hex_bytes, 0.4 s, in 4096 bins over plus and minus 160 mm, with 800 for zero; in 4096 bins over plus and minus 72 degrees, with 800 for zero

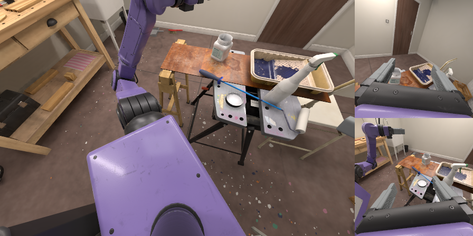R 333 171 95, -29 39 87, 92 -13 36, 94. L 107 131 522, 82 9 56, 57 -7 -82, 94. Camera 1297, 0 89 46, 100 0 0

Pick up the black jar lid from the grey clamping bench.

80080080080080080000076D8448488047D0808000
